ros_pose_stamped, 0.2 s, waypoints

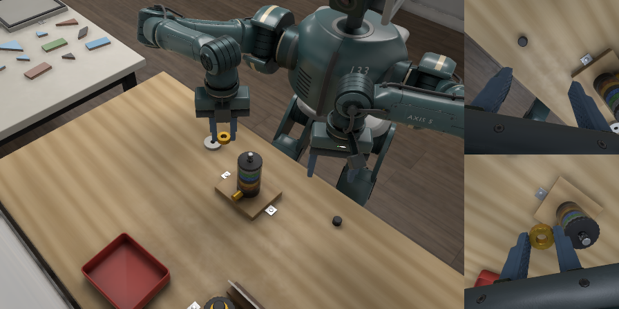R 405 -135 996, -1 2 -100, -55 84 2, 30. L 374 111 986, 0 0 -100, 39 -92 0, 72. Base. Camera 943 215 1639, -57 -35 -74, -53 85 1
right_pose: {position: {x: 0.4050, y: -0.1346, z: 0.9955}, orientation: {x: 0.287, y: -0.958, z: -0.009, w: 0.001}}
right_gripper: {position: 0.0299}
left_pose: {position: {x: 0.3735, y: 0.1108, z: 0.9863}, orientation: {x: 0.981, y: 0.196, z: -0.001, w: 0.002}}
left_gripper: {position: 0.0723}
base: {forward: 0.0000, left: 0.0000, turn_left: 0.000}

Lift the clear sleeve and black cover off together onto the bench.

right_pose: {position: {x: 0.4067, y: -0.1751, z: 0.9695}, orientation: {x: 0.207, y: -0.978, z: -0.006, w: 0.004}}
right_gripper: {position: 0.0241}
left_pose: {position: {x: 0.3831, y: 0.0573, z: 0.9943}, orientation: {x: 0.980, y: 0.197, z: -0.001, w: 0.003}}
base: {forward: -0.0002, left: 0.0002, turn_left: 0.000}
